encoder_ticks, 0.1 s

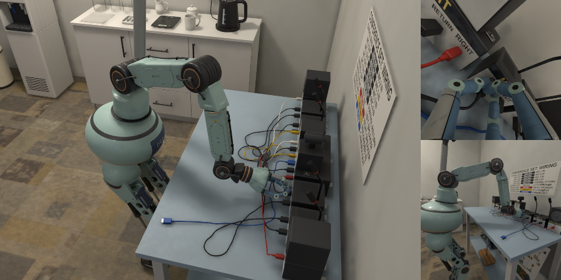R joints 24 58 103 -30 -64 76, 638 -186 56, 96 5 -29, 16 -91 38, 1, tips 0 -11 143, -6 -4 133, 1 8 140. Torso joints 286. Base. Camera 596 -1158 1027, -20 76 -62, 97 25 0
2324,2712,3216,1703,1321,2910,1,0,-11,143,-6,-4,133,1,8,140,286,0,0,2048

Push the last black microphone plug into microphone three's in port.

2324,2719,3208,1703,1326,2912,8,0,-13,146,12,7,147,-10,6,146,285,0,0,2048
